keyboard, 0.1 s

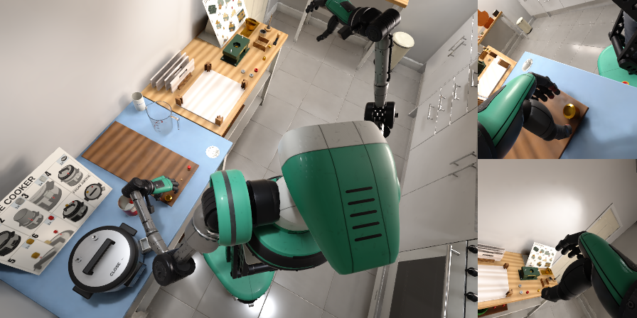R 307 480 749, -26 86 43, -44 -51 74, 77, tips 15 1 124, 21 92 126, 4 93 125, -13 93 121, -27 93 108. L -184 1115 371, 0 100 -1, -84 0 -54, 61, tips 15 -8 124, 21 -84 125, 4 -84 125, -12 -85 121, -28 -87 109. Base. Camera 1986, 11 88 45, 99 -13 0

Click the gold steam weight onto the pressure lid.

R> x1 L> x1
